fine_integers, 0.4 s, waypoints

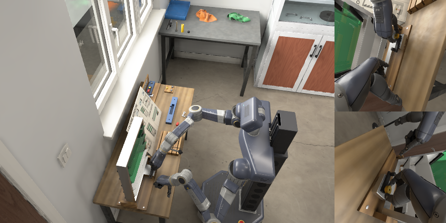R 595 122 63, 53 -4 -85, 5 100 -1, 10, tips 14 31 124, 16 67 125, 6 45 63, -10 43 56, -22 42 51. L 502 287 96, 21 35 -91, -86 51 0, 71, tips 15 12 123, 15 -104 124, 6 -44 74, -10 -40 66, -21 -39 60. Base. Camera 309 996 1617, 14 -65 -74, -98 -20 -1
59473,12170,6320,657,25855,-329,970,1421,3085,12417,1569,6658,12518,613,4453,6309,-1032,4288,5604,-2205,4188,5109,50186,28729,9566,-13738,23973,2876,7086,1463,1205,12253,1498,-10394,12427,570,-4369,7412,-981,-3990,6572,-2148,-3947,5965,0,0,0

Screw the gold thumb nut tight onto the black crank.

58757,12350,6408,1071,25345,-374,1426,1440,2813,12429,1671,6918,12528,614,4458,6306,-1067,4241,5562,-2167,4184,5104,50185,28756,9518,-13739,23975,2878,7059,1467,1215,12250,1500,-10566,12358,568,-4370,7422,-984,-3982,6569,-2130,-3949,5973,-6,-5,-2
